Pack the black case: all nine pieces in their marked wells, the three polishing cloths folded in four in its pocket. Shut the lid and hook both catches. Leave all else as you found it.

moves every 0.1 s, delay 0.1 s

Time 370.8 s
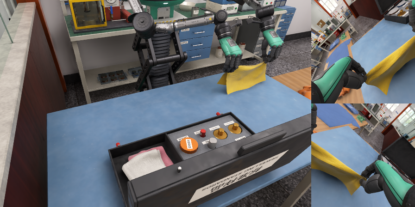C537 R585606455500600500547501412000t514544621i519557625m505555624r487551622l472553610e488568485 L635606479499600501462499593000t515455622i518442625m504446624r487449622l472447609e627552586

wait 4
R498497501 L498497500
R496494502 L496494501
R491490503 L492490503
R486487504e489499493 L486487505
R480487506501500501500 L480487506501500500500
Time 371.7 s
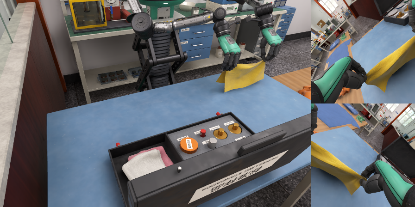C537 R582603456500600500547501412000t514544621i519557625m505555624r487551622l472553610e486569484 L632604480499600501462499593000t515455622i518442625m504446624r487449622l472447609e628551586

R475489507502500501500 L475488506502500500500
R473492507503500501500 L473491507503500501500
R472494507503500502500 L472494508503500501500
R472497508503500502500 L472497508503500501500
R472498508503500502500 L472498507503501501500
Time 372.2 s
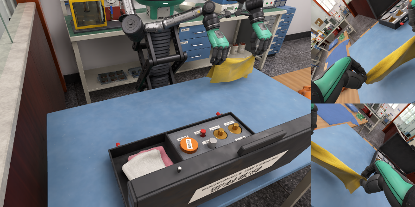C537 R569599460498600504547504412000t514544621i519557625m505555624r487551622l472553610e476570482 L619599483499600505462495593000t515455622i518442625m504446624r487449622l472447609e628550588

R472499508503500502500 L472499507503501502500
R472500508503500502500 L471500508503500502500
R472501508503500502500 L471501508503500501500
R472501508503500502500 L472501508503500501500
R472503508 L472503508
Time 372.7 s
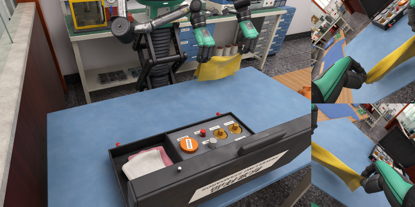C537 R553598465495599509546511412000t514544621i519557625m505555624r487551622l472553610e462574482 L603599488496599510463489592000t515455622i518442625m504446624r487449622l472447609e626554586

R473505508502500501500 L473505508
R477509507e475501502 L476508507501500501500
R481511505 L481510505
R489510503 L489510503
R495507501 L495508501
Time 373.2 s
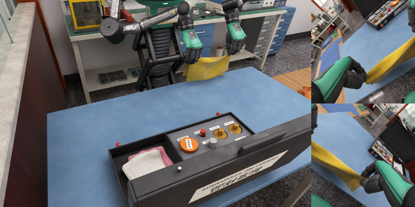C537 R542603468494599511546512412000t514544621i519557625m505555624r487551622l472553610e450574484 L592603491496599511463488592000t515455622i518442625m504446624r487449622l472447609e624558585

R499504501
hold
R500500500 L500500500
hold
hold
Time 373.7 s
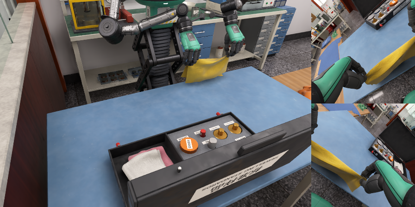C537 R542604468494599511546512412000t514544621i519557625m505555624r487551622l472553610e450575485 L592604491495599511463488592000t515455622i518442625m504446624r487449622l472447609e624559585

hold
hold
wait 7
R500501499 L500501499
R501502498 L501502498
R503504495 L503504495
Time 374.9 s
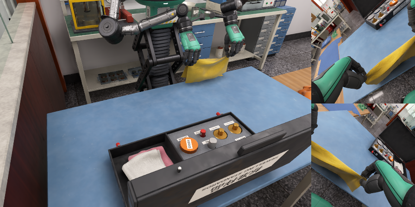C537 R542604468494599511546512412000t514544621i519557625m505555624r487551622l472553610e450575485 L592605491495599511463488592000t515455622i518442625m504446624r487449622l472447609e624559585

R504505492 L504505492
R506505488 L506505488
R507505485 L508505485
R509504483501500500500 L509504483501500500500
R509503482 L509503482
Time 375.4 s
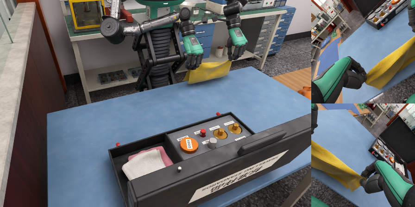C537 R545607462494599511546513412000t514544621i519557625m505555624r487551622l472553610e452574484 L595607486495599512463487592000t515455622i518442625m504446624r487449622l472447609e622561582

R510502481501500501500 L509502481502500500500
R509503480502500501500 L510503481502500501500
R510504481502500501500 L510504481502500501500e498501482
R510505481502500501500 L510506482502500501500
R509507482502500501500 L509507482502500501500
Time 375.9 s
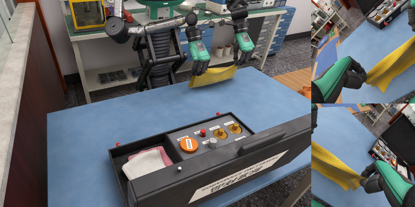C537 R550609453492599515546517413000t514544621i519557625m505555624r487551622l472553610e458573481 L600609476494599515463483592000t515455622i518442625m504446624r487449622l472447609e621564573

R509509482502501500500 L509509483502500501500
R508510484502500500500 L508510483502500501500
R508511484502500501500 L508512484502500501500
R508512484 L508512484502500500500
R508513485501500501500 L507513485502500500500
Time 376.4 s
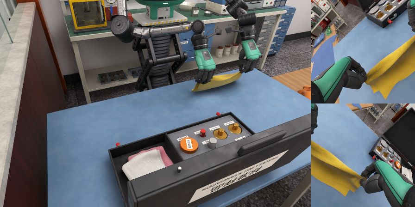C537 R555615443490598519545521413000t514544621i519557625m505555624r487551622l472553610e466571480 L605616466492598520464478591000t515455622i518442625m504446624r487449622l472447609e617566562

R507514486502500501500 L507514486
R507515487 L507515487501500501500
R507516488501500500500 L507515487502500501500
R506516488 L506515487
R505515488500500500500 L506516489
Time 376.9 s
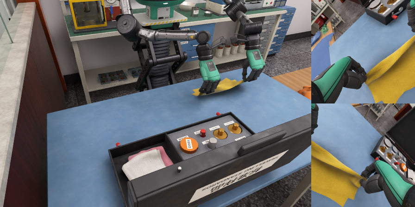C537 R558622437489597522545524414000t514545621i519557625m505555624r487551622l472553610e472570480 L608622460491597523464475590000t515455622i518442625m504446624r487449622l472447609e614567556

R505514489 L506514490
R504512491 L504512491
R503509493 L503509493
R502506496 L502506496
R502504497 L501504498
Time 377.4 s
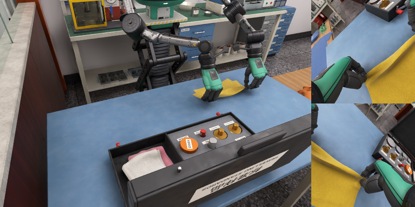C537 R560628432489597522545524414000t514545621i519557625m505555624r487551622l472553610e477569480 L610629455491597523464475590000t515455622i518442625m504446624r487449622l472447609e611568551

L501502499
hold
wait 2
Rt505524488m500492497 Lt504475487m501506498
Rt504517493i501486495m500495498r500502500l500502500 Lt503482492i502515495m501504499r500498500l500498500
Rt502503499i501494498m500499499r500505500l500505500 Lt501497499i502506498m500499500r500495500l500495500
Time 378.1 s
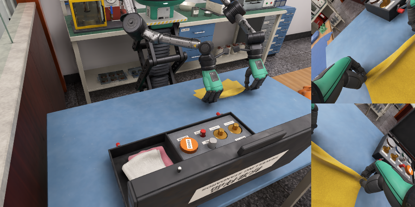C537 R561629431489597521545524414000t514544622i519557625m504555625r487551622l472553610e478568480 L611630455491597523464476590000t515455622i518442625m504446624r487449622l472447609e610568550

Rt501492503i501500500m500502501r500507500 Lt499508502i502501500m500497501r500493500l500495500
Rt500490503i500501500m500502501l500505500 Lt498510502i500500499m500496501l500495500
Rt500490503m500502501l500504500 Lt498511502
Rt500494501i500502500m500503500r500502500l500504500 Li500498500m500497501r500497500l500497500
Rt500497500i500502500r500503500l500503500 L499499500t500503500m500498500l500497500
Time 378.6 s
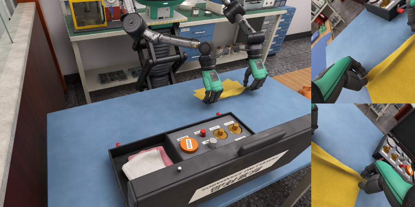C537 R561629431489597521545524414009t515535625i521558625m504558626r487558622l472560610e478568480 L611630455491597523464475590008t515465624i521442625m504442625r487442622l472440609e610568550

R500499500r500502500 Ll500498500
L500499500i500499500
Rt500499500i500502500m500502500r500502500l501502500 Lt500501500i500498500m500498500r500498500l500498500
Rt500498500i500502500l501503500 Li500498500
Rm500502500
hold
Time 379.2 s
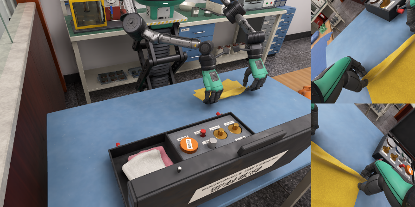C537 R561629431489597521545524414014t515532625i521561625m504561625r487562622l473564610e478568480 L611630455491597523464475590013t515467624i521440625m504439625r487439622l472436609e610568550

Rt500499500i500502500m500502500r500502500l500501500 Lt500502500i500498500m500498500r500498500l500498500
Rt500498500i500502500m500502500l500502500
R500499501i500502500r500502500
hold
R499499500t500498500i500502500m500502500r500502500l500501500 Lt500502500i500498500m500498500r500498500l500499500
Ri500502500m500502500r500502500l500502500 L500499500
Rm500502500 Lr500499500
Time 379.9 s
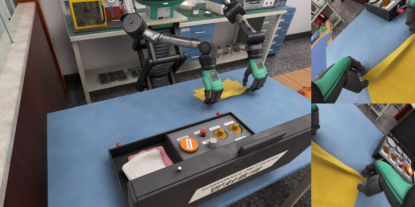C537 R560629431489597521545524414021t515529625i521565625m504565625r487565622l473567610e478568480 L611630455491597523464475590019t514470624i521436625m504436625r487435622l472434609e610568550

hold
Rt500498500i500502500m500502500r500502500l500502500 Lt501502500i500498500m500498500r500498500l500498500
Rt500497500i500502500m500502500
Ri500502500r500502500 L499499500m500499500
Lt500501500
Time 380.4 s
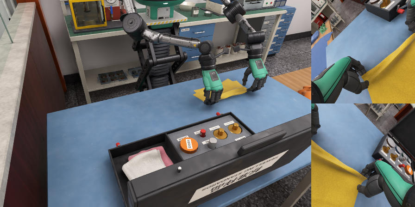C537 R560629431489597521545524414027t514526625i521567625m504568626r487568622l473570610e478568480 L611629455491597523464475590024t515472624i521434625m504434625r487433622l472432609e610568550

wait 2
R500499500
R500497500 L500498500
R500495500 L500495500
R500493500 L500492500
R500491500 L500491501
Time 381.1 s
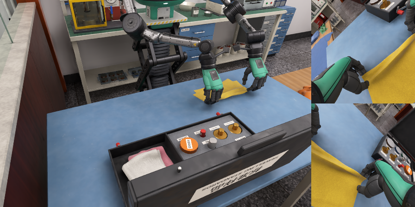C537 R560628431489597521545524414028t514525625i521568625m504568626r487569622l473570610e478568480 L610628455491597523464475590024t515473624i521434625m504434625r487433622l472432609e610568550

R500488500 L501489501
R500487500e498495495 L501487501
R500486500 L500485500
R500486500 L500486500
R500490501 L500491500
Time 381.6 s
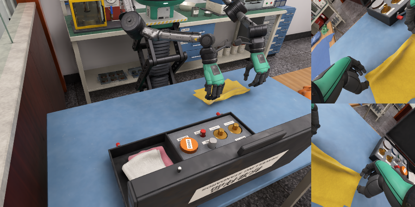C537 R561621431489597521545524414028t514525625i521568625m504568626r487569622l473570610e477566478 L611621455491597523464476590024t515473624i521434625m504434625r487433622l472432609e612566550

L500496500
hold
hold
R498499503 L498500504
R495499508 L496499509
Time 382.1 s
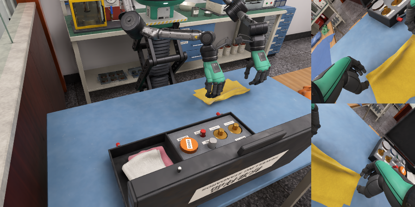C537 R561620431489597521545524414028t514525625i521568625m504568626r487569622l473570610e476566478 L611620455491597523464475590024t515473624i521434625m504434625r487433622l472432609e612566550

R491499515499498501500 L492498518500502498500
R488499520497496502500 L489498524499504497500
R487499524495493502500 L486499528498507495500
R486501525494491502500 L486501529497509494500
R486503526493489503500 L486502529497510493500
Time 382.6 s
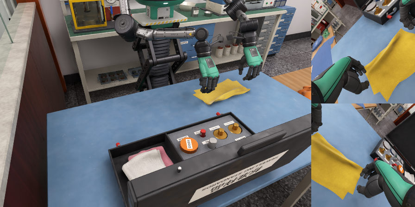C537 R555619440486598515551520416028t514525625i521568625m504568626r487569622l473570610e469570479 L606620465498598521469479593024t515473624i521434625m504434625r487433622l472432609e615567560

R486504525493489503500 L486504528497511493500e510494527
R487507525493490503500 L486506527497510493500
R488509524494491502500 L486509527498509493500
R489512522496493502500e484503504 L487512525499507495500
R490514518497495501500 L489515522499504498500
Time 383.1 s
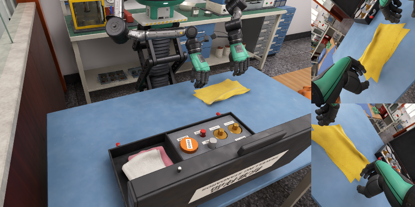C537 R548623453480598500564513424028t514525625i521568625m504568626r487569622l473570610e458573482 L599623480514598515484487598024t515473624i521434625m504434625r487433622l472432609e620565574

R493513512 L493514515
R496511507 L496511508500501500500
R499506502 L499506503
hold
hold
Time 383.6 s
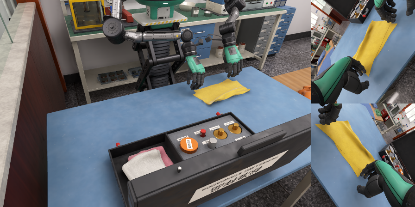C537 R546628457480598497566512426028t514525625i521568625m504568626r487569622l473570610e453575484 L597628485516598514487488598024t515473624i521434625m504434625r487433622l472432609e620565580

hold
R500501500 L500501500
R500503501 L500503500
R500505501 L499506500500499500500
R500506501500500501500 L499506500
R500506501 L499505501
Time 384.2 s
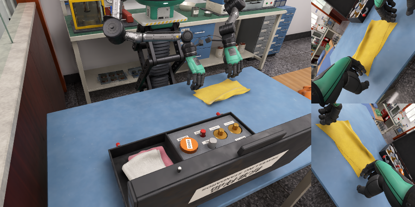C537 R546629457480598497566512426028t514525625i521568625m504568626r487569622l473570610e454575485 L597630485515598514486488598024t515473624i521434625m504434625r487433622l472432609e619566580

R500505501 L500504501
L500503501
L500501500
hold
hold
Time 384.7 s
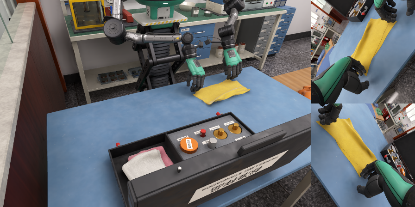C537 R546631458479598497566512426028t514525625i521568625m504568626r487569622l473570610e454576485 L596632486515598514486488598024t515473624i521434625m504434625r487433622l472432609e619566580

hold
R500500500 L500500500
R500501500 L500501500
R500502500 L500502500
R500502500 L500502500
R500502500 L500502500
hold
R500502501 L500502500
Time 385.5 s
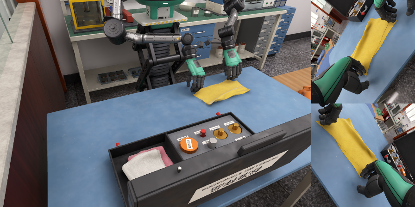C537 R546632457479598497566512426028t514525625i521568625m504568626r487569622l473570610e454576485 L596633485515598514486488598024t515473624i521434625m504434625r487433622l472432609e619567580

Ri500501500
Li500499501
L500502501
R499502500
R498502500i500502501 L501502502
R498502499 L502502502
R498502499 Li500498500
R497502499 L502501501
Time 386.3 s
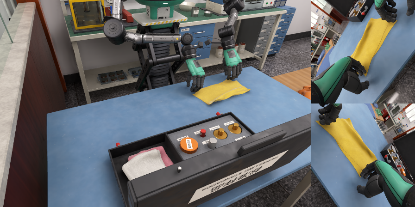C537 R546632457479598497566512426028t514525625i521568625m504568626r487569622l473570610e454576485 L597632486515598513486489598024t515473624i521434625m504434625r487433622l472432609e619566580

R497502499 L503501501
R497502499 L503502501i501498501
R497502499i501502500 L502502501
R497502498 L502501502
R497502498 L502502502
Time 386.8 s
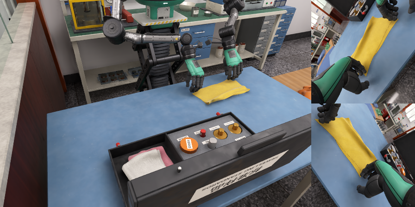C537 R545632457479598497566512426028t514525625i521568625m504568626r487569622l473570610e453576485 L597632486515598513486489598024t515473624i522434626m504434625r487433622l472432609e619566581

L502502502
R497502499 L503502501
R497502499 L503502501i499498500
R497502498
R497502498i499501501 L502502502
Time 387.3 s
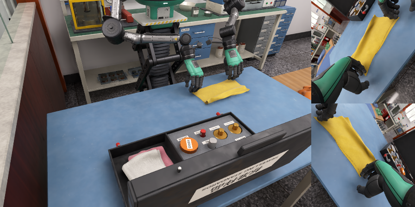C537 R544632457479598497566512426028t514525625i522568625m504568626r487569622l473570610e452575485 L598632486515598513486489598024t515473624i521433626m504434625r487433622l472432609e619565581

Li500499500
Ri499502501
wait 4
R498502499 L501502500
Ri501502500 L503502500
R498502499 Li500500501
R498502499 L504501500
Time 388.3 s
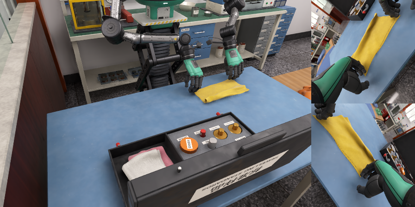C537 R544631456479598497566512426028t514525625i521568626m504568626r487569622l473570610e452575485 L599632487515598513486489598024t515473624i521434625m504434625r487433622l472432609e620565581

R498502499 L504502499
L504502499i500499500
hold
hold
L501501500i501497500
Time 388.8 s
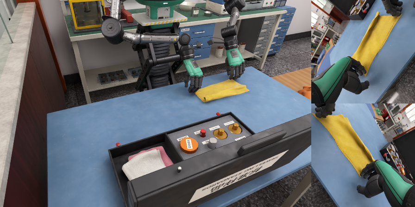C537 R543631456479598497566512426029t514525625i521569625m504568626r487569622l473570610e452575485 L600633486515598513486489598023t515473624i521435625m504434625r487433622l472432609e620565581

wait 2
Ri499501501 Li500497501
hold
R498499499i499501500 L501498500i500496501
R498495499 L501493500
R499489498 L502486499i500498501
R501484498i501499500 L504480499i499501500
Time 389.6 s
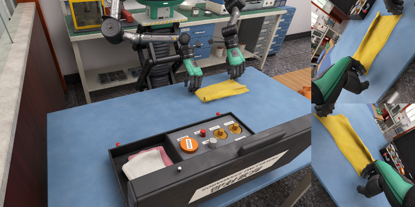C537 R543630456479598497566512426029t514525625i520569625m504568626r487569622l473570610e451575485 L601631486515598514486488598026t515473624i522431626m504434625r487433622l472432609e620564582

R501481499 L507477500i499503499
R501481499 L507477500
R501482498 L508480500i500501500
R501486498 L507483499
R500491499 L505489499
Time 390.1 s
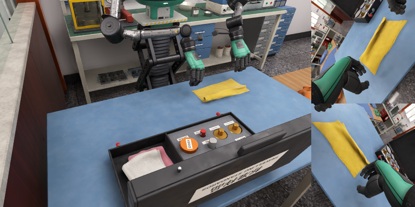C537 R544621455479598497566512426028t514525625i521568626m504568626r487569622l473570610e452573483 L605619486515598514486488598025t515473624i521433625m504434625r487433622l472432609e624559582

R500496499
L500498500
hold
hold
R502499499
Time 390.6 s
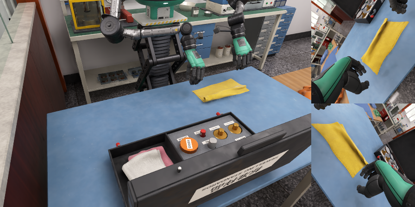C537 R544620455479598497566512426028t514525625i521568626m504568626r487569622l473570610e452573482 L605618486515598514486488598025t515473624i521433626m504434625r487433622l472432609e624558582

R505499498
R509499495499501498500
R512499493499502497500
R513500491498505495500
R513501490497507492500
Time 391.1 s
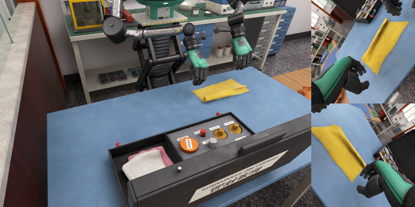C537 R548619452482598497564509424028t514525625i521568626m504568626r487569622l473570610e456573482 L605618486515598514486488598025t515473624i521433626m504434625r487433622l472432609e624558582

R513504490496508490500
R513505491496508490500
R512507492496508490500
R511508492495508490500
R509511492496508490500
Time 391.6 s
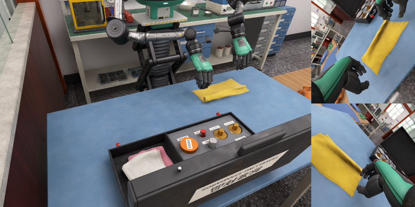C537 R555622447499600491552493415028t514525625i521568626m504568626r487569622l473570610e458577486 L605618486515598514486488598025t515473624i521433626m504434625r487433622l472432609e624558582

R508513494497507492500
R506514495498505495500e504504504
R504515497498502497500
R502512498
R501507500
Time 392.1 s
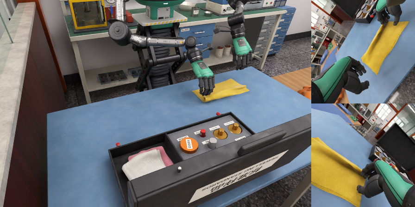C537 R559629444507599487545486412028t514525625i521568626m504568626r487569622l473570610e459579489 L605618486515598514486488598025t515473624i521433626m504434625r487433622l472432609e624559582

hold
R500501500
hold
hold
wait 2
R500500500
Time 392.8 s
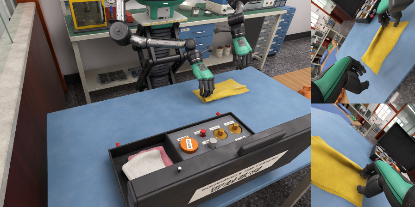C537 R559630444507599487545486412028t514525625i521568626m504568626r487569622l473570610e460579489 L605618486515598514486488598025t515473624i521433626m504434625r487433622l472432609e624559582

R500501500
R500502500
R500502500
R500502500
hold
R500502500
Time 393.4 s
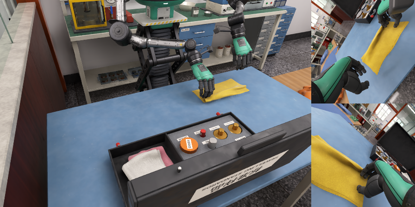C537 R559631444507599487545485412028t514525625i521568626m504568626r487569622l473570610e460579489 L605618486515598514486488598025t515473624i521433626m504434625r487433622l472432609e624559582

Rt501500500
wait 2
Rt501498500i500502500m500502500r500502500l500503500
R500501499501500500500
R501501497501500501500t502497500
R501501497501500501500t502494500i500503500m500503500r500503500l500503500
R501501497501501501500t501496500i500502500m500502500r500502500l500502500
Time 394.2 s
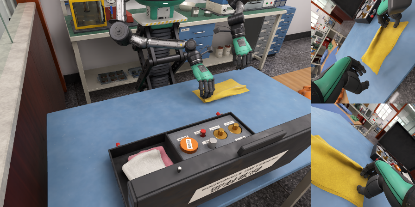C537 R559631444506599488546487412031t515524624i521570626m504570626r487571622l473573610e460579489 L605618486515598514486488598025t515473624i521433626m504434625r487433622l472432609e624559582

R501501497t501493500i500504500m500505500r500505500l500504500
R501501497502500500500t501495500i500502500m500502500r500502500l500502500
R501502497t501492500i500505500m500505500r500505500l500505500
R501501497501500501500t501494500i500502500m500502500r500502500l500502499
R502501498501500501500t501491500i500505500m500505500r500505500l500505499
